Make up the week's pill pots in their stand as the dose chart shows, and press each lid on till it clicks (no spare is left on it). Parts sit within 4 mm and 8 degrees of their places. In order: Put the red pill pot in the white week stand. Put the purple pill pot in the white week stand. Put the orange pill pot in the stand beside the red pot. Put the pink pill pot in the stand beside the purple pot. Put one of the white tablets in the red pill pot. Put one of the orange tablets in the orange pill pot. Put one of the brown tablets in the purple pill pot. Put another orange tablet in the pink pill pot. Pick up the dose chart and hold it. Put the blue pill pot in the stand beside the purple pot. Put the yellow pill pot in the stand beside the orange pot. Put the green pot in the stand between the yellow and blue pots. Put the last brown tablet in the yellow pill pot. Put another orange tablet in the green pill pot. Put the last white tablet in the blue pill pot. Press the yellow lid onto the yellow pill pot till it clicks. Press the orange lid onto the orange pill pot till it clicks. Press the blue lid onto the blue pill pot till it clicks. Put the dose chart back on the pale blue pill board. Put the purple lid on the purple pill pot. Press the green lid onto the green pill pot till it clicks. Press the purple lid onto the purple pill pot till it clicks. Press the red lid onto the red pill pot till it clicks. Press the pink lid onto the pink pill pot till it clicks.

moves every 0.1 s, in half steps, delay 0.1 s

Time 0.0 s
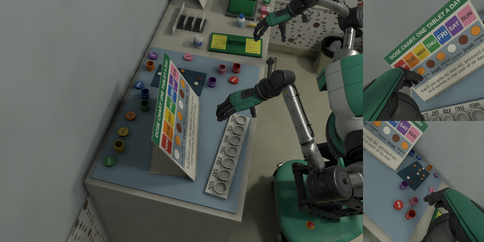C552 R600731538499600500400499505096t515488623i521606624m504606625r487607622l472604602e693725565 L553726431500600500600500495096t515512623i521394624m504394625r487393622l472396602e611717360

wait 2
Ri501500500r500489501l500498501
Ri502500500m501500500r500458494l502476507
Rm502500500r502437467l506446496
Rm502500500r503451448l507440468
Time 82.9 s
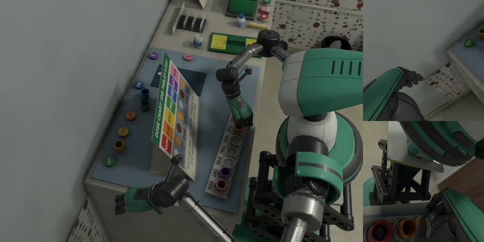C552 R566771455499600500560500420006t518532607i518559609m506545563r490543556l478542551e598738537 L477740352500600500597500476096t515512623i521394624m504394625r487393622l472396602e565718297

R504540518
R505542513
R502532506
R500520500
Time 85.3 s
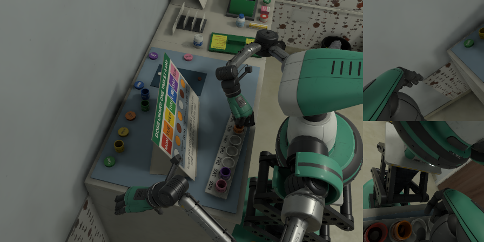C552 R566767454500600500560500420016t517525607i517569608m506544574r490541566l478539560e595736536 L477740352500600500597500476096t515512623i521394624m504394625r487393622l472396602e565718297

Rt513507502i500507503m500500506r500500502
Rt536524500i500531510m498510532r500498515l500499506
Rt546542489i502555502m497553550r497523547l497508529
Rt535554475i508561485m498597527r493574547l487543543
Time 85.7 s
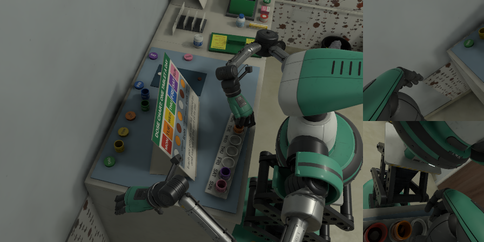C552 R566767454500600500560500420014t533533610i516580614m506543586r490539571l478539561e595736536 L477740352500600500597500476096t515512623i521394624m504394625r487393622l472396602e565718297

Rt507555467i508537484m500595492r493603510l480575522
Rt490539474i507514490l483568497
Rt488518487i504506494m501511492r500525487l495531489
Rt493503501i502500500m500492507r500501499l500508494
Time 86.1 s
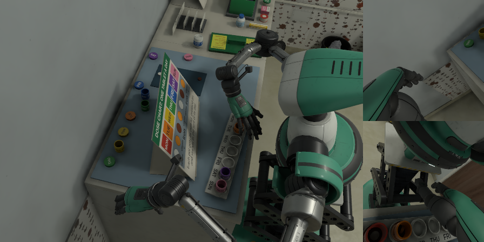C552 R566767454501600500560500420031t565598576i525639602m504649607r483636605l460608598e595736536 L477740352500600500597500476096t515512623i521394624m504394625r487393622l472396602e565718297

Rt495492511i502490509m500449521r501478514l502494504
Rt489485517i502476519m501405497r504426510l507462512
Rt480480516i502474518m501409455r507404472l516428490
Rt479484510i501482511m500448442r506431440l516435459
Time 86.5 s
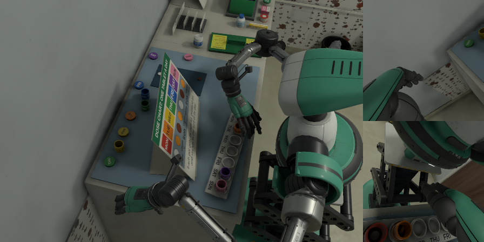C552 R566767454500600500560500420000t554595585i528629610m505591626r484606619l462601600e595736536 L477740352500600500597500476096t515512623i521394624m504394625r487393622l472396602e565718297

Rt486490505i500490504m500488464l517470455
Rt493497501l505496476
Rt499498501m500500494l499500490
R499500503t500499500m500501495l499501497
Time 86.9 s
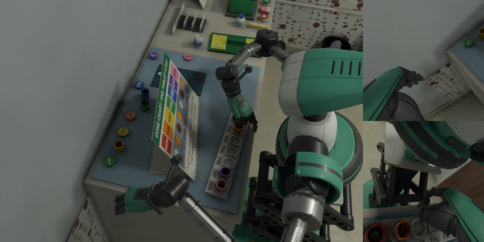C552 R566767454500600500560500420000t532579595i529610621m505539569r490537560l479537560e595736536 L477740352500600500597500476096t515512623i521394624m504394625r487393622l472396602e565718297

R485506518503500503500l500501498
R470512534504500505500t500499499l501500498
R460516547506500506500
R455518553508500505500
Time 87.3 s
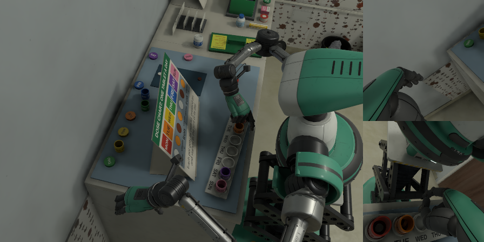C552 R562768457499600502560502420000t533578595i529609621m505540564r490537559l478538556e596736537 L477740352500600500597500476096t515512623i521394624m504394625r487393622l472396602e565718297

R465528543506500504500
R476536528
R488538515
R496534506
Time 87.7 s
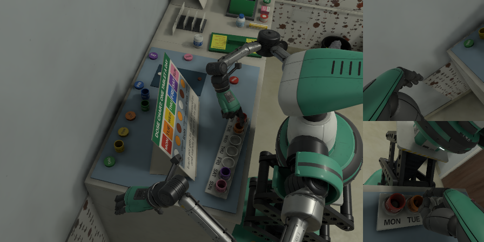C552 R555773466496600505560506420000t533578594i529609621m505540564r490537559l478537554e598738537 L477740352500600500597500476096t515512623i521394624m504394625r487393622l472396602e565718297

R500526500
R501514497
R502508499
hold
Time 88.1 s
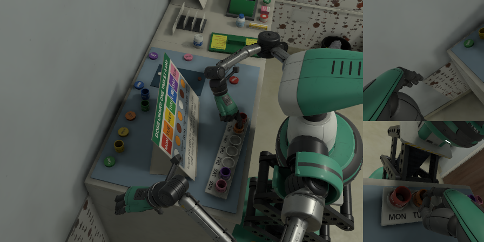C552 R554779467496600505560507420000t533578594i529609621m505540564r490537559l478537554e599739537 L477740352500600500597500476096t515512623i521394624m504394625r487393622l472396602e565718297

R503502501
R503500503
R504500505i500500501
R506502504
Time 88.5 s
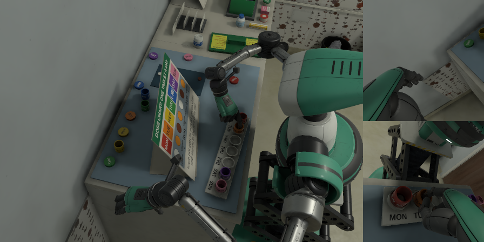C552 R554780467496600505560507420000t533578594i529610621m505540564r490537559l478537554e599739537 L477740352500600500597500476096t515512623i521394624m504394625r487393622l472396602e565718297

hold
R503504503
R503508503
R503510501
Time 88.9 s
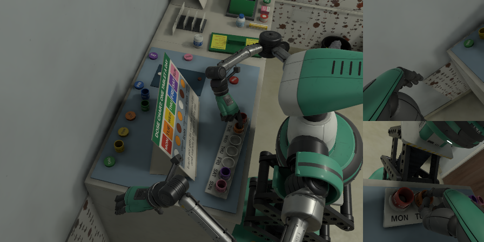C552 R555780468496600505560506420000t533578594i529611621m505540564r490537559l478537554e601739538 L477740352500600500597500476096t515512623i521394624m504394625r487393622l472396602e565718297

R500500500
R500488500i501499500
R500466500i501499500
R503448497i500499500e492478501
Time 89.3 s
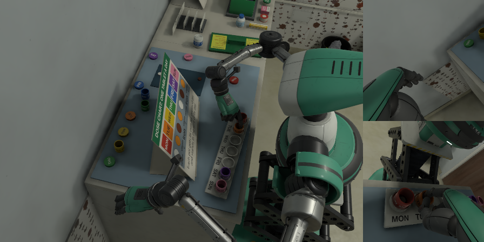C552 R556780468497600505560506420000t533578594i529610622m505540564r490537559l478537554e601739538 L477740352500600500597500476096t515512623i521394624m504394625r487393622l472396602e565718297

R515448477500500500500e487480498
R529458457497500497500e483488495
R537472448494500496500i500501500
R535482451494500494500
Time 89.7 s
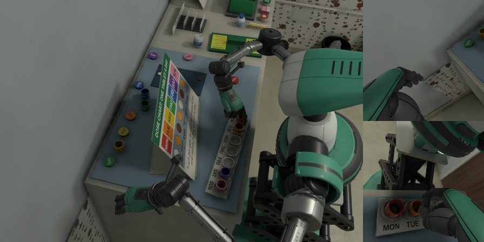C552 R559770464497600504560505420000t533578594i529609622m505540564r490537559l478537554e598736537 L477740352500600500597500476096t515512623i521394624m504394625r487393622l472396602e565718297

R530490459494500494500
R523494468
R513496483
hold
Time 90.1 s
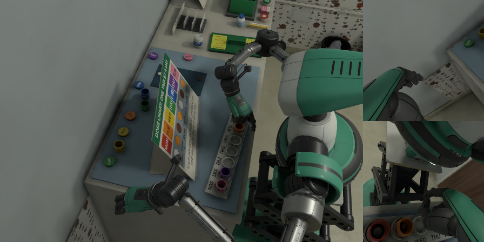C552 R565767455500600501560500420000t533578594i529610621m505540564r490537559l478537554e596737536 L477740352500600500597500476096t515512623i521394624m504394625r487393622l472396602e565718297

hold
R500500500
R499500503
R487506517503500501500
R473512536503500503500
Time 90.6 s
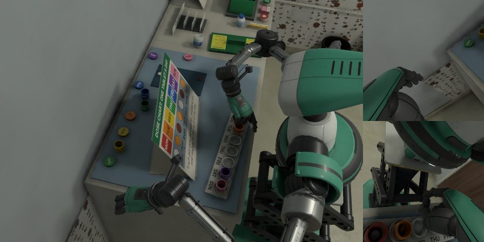C552 R565767454500600500560500420000t533578594i529610621m505540564r490537559l478537554e595737536 L477740352500600500597500476096t515512623i521394624m504394625r487393622l472396602e565718297

R461516550506500504500
R459518556506500506500
R468528546
R479538529503500503500
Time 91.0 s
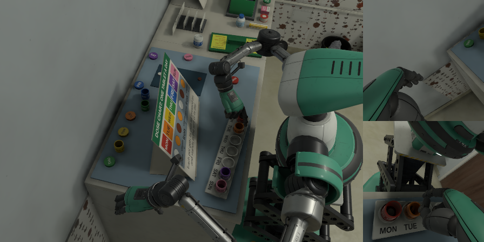C552 R557771465497600504560505420000t533578594i529610621m505540564r490537559l478537554e598737537 L477740352500600500597500476096t515512623i521394624m504394625r487393622l472396602e565718297

R490538514
R497534503
R500524500
R502516499
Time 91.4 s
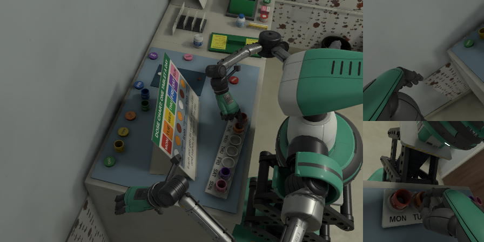C552 R555779468496600505560506420000t533578594i529610621m505540564r490537559l478537554e600739537 L477740352500600500597500476096t515512623i521394624m504394625r487393622l472396602e565718297

R500508500
R500504500
R499502498
R499500496
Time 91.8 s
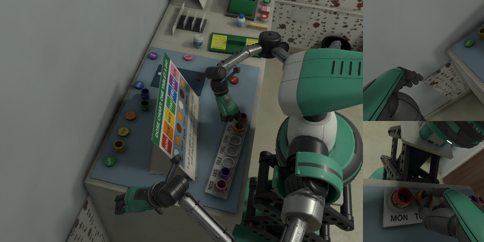C552 R555780468496600505560506420000t533578594i529611621m505540564r490537559l478537554e600740537 L477740352500600500597500476096t515512623i521394624m504394625r487393622l472396602e565718297

R497500497
R497502497i499499500e496494499
R497504497
R497506497i499498500
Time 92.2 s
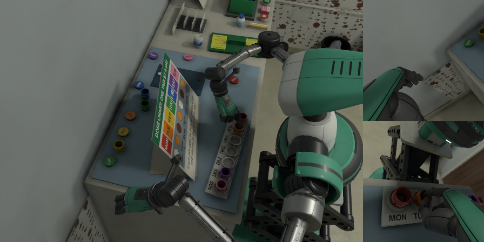C552 R555780467496600505560506420000t533578594i529611621m505540564r490537559l478537554e599739537 L477740352500600500597500476096t515512623i521394624m504394625r487393622l472396602e565718297

R497508499
R498508501i499497501
R500500500
R500488500
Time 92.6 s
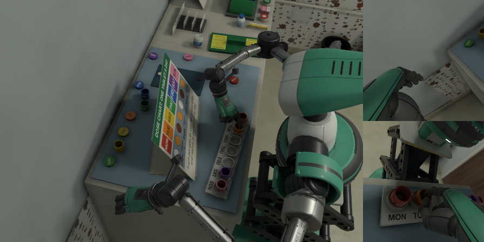C552 R554781467497600504560505420000t533578594i529612620m505540564r490537559l478537554e599739537 L477740352500600500597500476096t515512623i521394624m504394625r487393622l472396602e565718297

R500466500i498497502
R503448497i499499501
R518446481499500498500i500501500
R533456462497500497500
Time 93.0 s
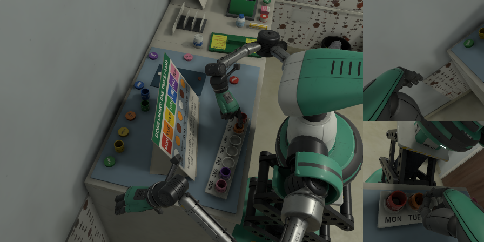C552 R555773466496600505560506420000t533578594i528609622m505540564r490537559l478537554e598738537 L477740352500600500597500476096t515512623i521394624m504394625r487393622l472396602e565718297

R541472455494500496500
R539484456494500494500
R534490464i501500500
R526492471497500497500
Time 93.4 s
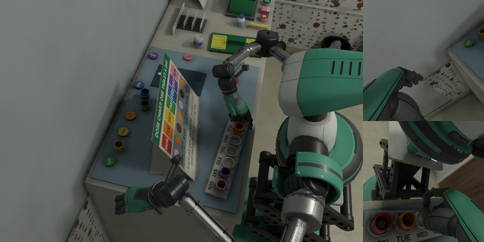C552 R563768457499600501560502420000t533578594i528610622m505540564r490537559l478537554e596737536 L477740352500600500597500476096t515512623i521394624m504394625r487393622l472396602e565718297

R515496484
hold
hold
hold
R485504516501500502500e506492504
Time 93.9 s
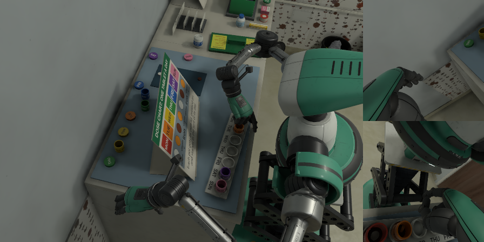C552 R566767454500600500560500420000t533578594i529610622m505540564r490537559l478537554e595738536 L477740352500600500597500476096t515512623i521394624m504394625r487393622l472396602e565718297

R470510534503500503500
R458516549506500506500
R455520553506500506500
R465528543506500504500
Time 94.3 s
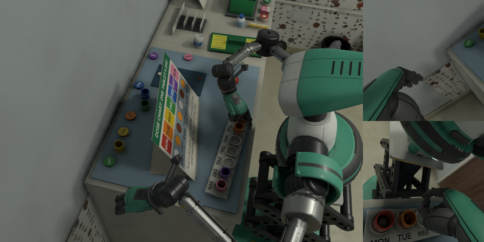C552 R560769460498600503560503420000t533578594i529610622m505540564r490537559l478537554e597737537 L477740352500600500597500476096t515512623i521394624m504394625r487393622l472396602e565718297

R476536528
R488538513
R495534504
R500526500
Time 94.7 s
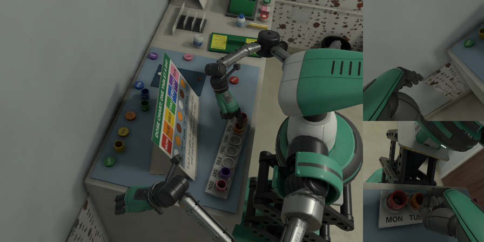C552 R554776467496600505560506420000t533578594i529610622m505540564r490537559l478537554e598738537 L477740352500600500597500476096t515512623i521394624m504394625r487393622l472396602e565718297

R502514499
R502508499
hold
R503502501
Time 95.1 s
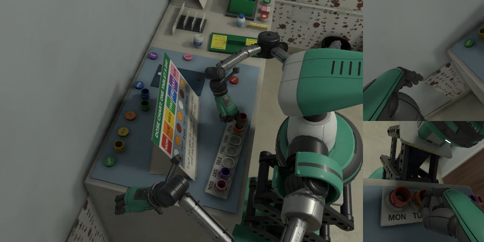C552 R554780467496600505560507420000t533578594i529610622m505540564r490537559l478537554e599740537 L477740352500600500597500476096t515512623i521394624m504394625r487393622l472396602e565718297

hold
R503500503
R503502503
R503504503
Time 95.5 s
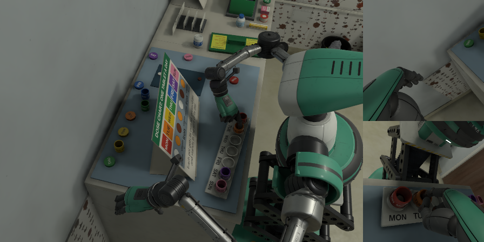C552 R555780467496600505560506420000t533578594i529610621m505540564r490537559l478537554e599740537 L477740352500600500597500476096t515512623i521394624m504394625r487393622l472396602e565718297

R503504503
R503508501
Ri500499500
R500500500
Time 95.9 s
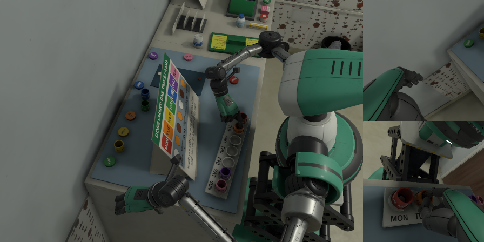C552 R555780467497600505560506420000t533578594i529611621m505540564r490537559l478537554e600740537 L477740352500600500597500476096t515512623i521394624m504394625r487393622l472396602e565718297

R501488502i500497501
R501466502i501497501
R503446497e492478501
R517446477498498501500i500501500e489480500
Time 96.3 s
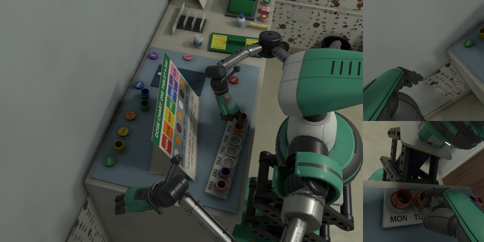C552 R555778468496600505560506420000t533578594i529609621m505540564r490537559l478537554e600739538 L477740352500600500597500476096t515512623i521394624m504394625r487393622l472396602e565718297

R530458459497500497500e486488497
R537472450496500495500
R536482453494500494500
R531490461
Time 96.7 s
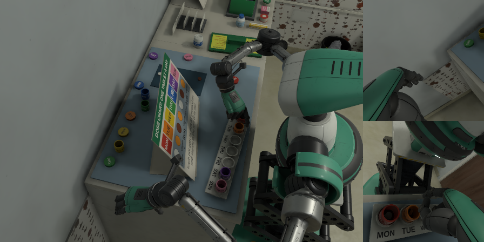C552 R561768460498600503560504420000t533578594i529610621m505540564r490537559l478537554e597736537 L477740352500600500597500476096t515512623i521394624m504394625r487393622l472396602e565718297

R523494470497500497500
R513496483497500497500
hold
hold
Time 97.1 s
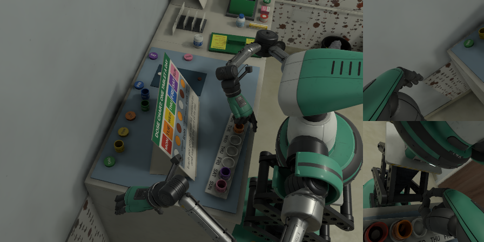C552 R566767454500600500560500420000t533578594i529610621m505540564r490537559l478537554e595737536 L477740352500600500597500476096t515512623i521394624m504394625r487393622l472396602e565718297

hold
R487506517503500503500
R473512537506500504500
R462516552506500506500
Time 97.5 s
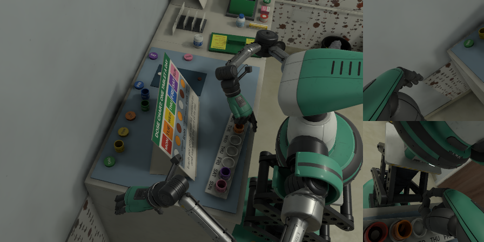C552 R565767455500600501560501420000t533578594i529610621m505540564r490537559l478537554e596737536 L477740352500600500597500476096t515512623i521394624m504394625r487393622l472396602e565718297

R459518556507500508500
R468528546
R479536531
R490538514
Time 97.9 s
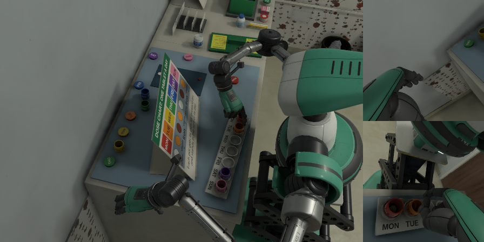C552 R557772466496600505560506420000t533578594i529610621m505540564r490537559l478537554e599737537 L477740352500600500597500476096t515512623i521394624m504394625r487393622l472396602e565718297

R497534503
R500524500
R500514500e503496501
R500508500
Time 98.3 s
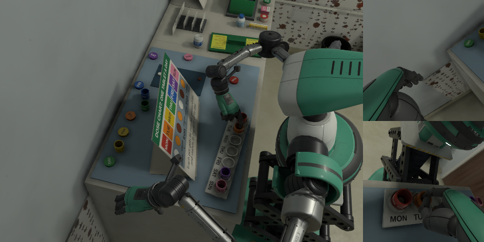C552 R555779468496600505560506420000t533578594i529610621m505540564r490537559l478537554e600739538 L477740352500600500597500476096t515512623i521394624m504394625r487393622l472396602e565718297

R500504500
R499502498
R497500497
R496500495
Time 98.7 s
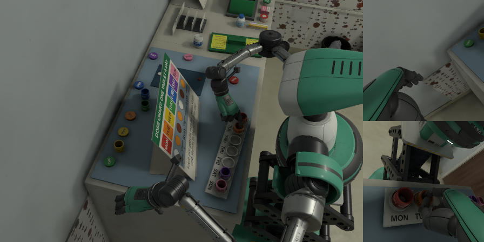C552 R555780468496600505560507420000t533578594i529610621m505540564r490537559l478537554e600739538 L477740352500600500597500476096t515512623i521394624m504394625r487393622l472396602e565718297

R496502495i500499500
R497504497
R497506497
R497508499
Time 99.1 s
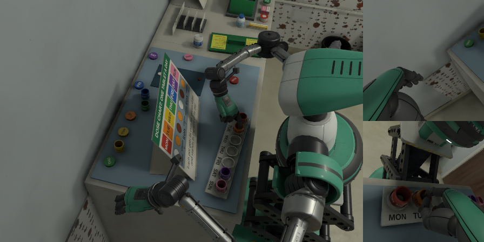C552 R554780467496600505560506420000t533578594i529610621m505540564r490537559l478537554e599739537 L477740352500600500597500476096t515512623i521394624m504394625r487393622l472396602e565718297

R500508500
R501500502
R501486502
R500466500i499497502
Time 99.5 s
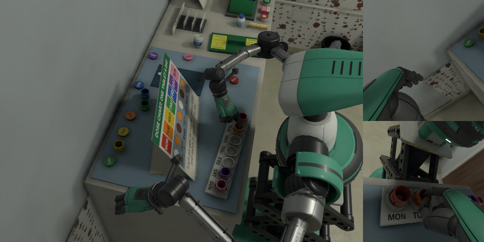C552 R554780467497600504560505420000t533578594i529611620m505540564r490537559l478537554e599739537 L477740352500600500597500476096t515512623i521394624m504394625r487393622l472396602e565718297

R503448497i500499501
R518446481500500500500
R535456462499500496500i500501499
R540472453496500495500
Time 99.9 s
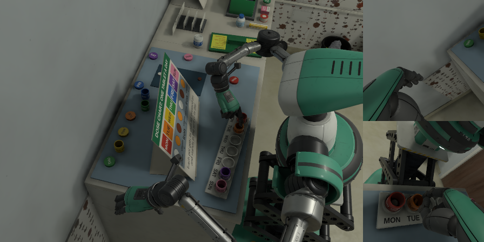C552 R555772465496600505560506420000t533578594i529609622m505540564r490537559l478537554e597737537 L477740352500600500597500476096t515512623i521394624m504394625r487393622l472396602e565718297

R539484456494500494500
R534492464494500494500
R528494473494500496500
R515496484
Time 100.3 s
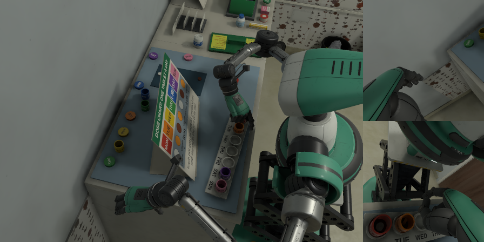C552 R564767456500600502560502420000t533578594i529610621m505540564r490537559l478537554e595737536 L477740352500600500597500476096t515512623i521394624m504394625r487393622l472396602e565718297

hold
hold
hold
R488506519503500501500e506492504
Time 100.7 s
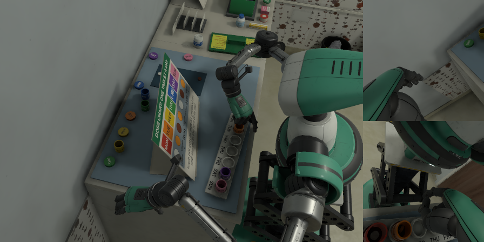C552 R566767454500600500560500420000t533578594i529610621m505540564r490537559l478537554e595738536 L477740352500600500597500476096t515512623i521394624m504394625r487393622l472396602e565718297

R473510537506500504500e512490509
R462514552506500506500e513492506
R459518556506500506500
R468528546506500504500
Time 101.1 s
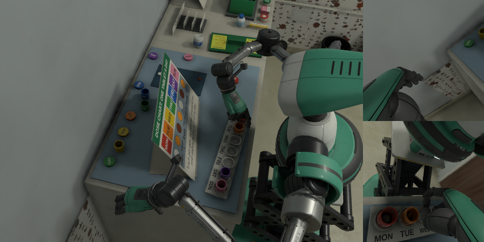C552 R559769462497600503560504420000t533578594i529610621m505540564r490537559l478537554e597736537 L477740352500600500597500476096t515512623i521394624m504394625r487393622l472396602e565718297

R479538529
R490538514
R498534505
R500524500
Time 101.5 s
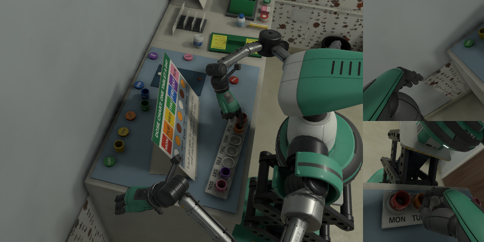C552 R555777468496600505560507420000t533578594i529610621m505540564r490537559l478537554e599738538 L477740352500600500597500476096t515512623i521394624m504394625r487393622l472396602e565718297

R499516498
R499508498
R500504500
R499502498
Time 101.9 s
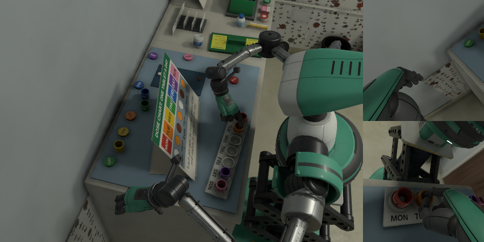C552 R555780468496600506560507420000t533578594i529610621m505540564r490537559l478537554e600739537 L477740352500600500597500476096t515512623i521394624m504394625r487393622l472396602e565718297

hold
R497500497i500499501
R496500495
R496502495
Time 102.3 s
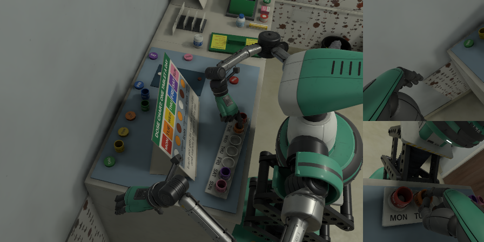C552 R555780467496600505560507420000t533578594i529610621m505540564r490537559l478537554e599739537 L477740352500600500597500476096t515512623i521394624m504394625r487393622l472396602e565718297

R497506497
R497508499
R500510500
R501500502
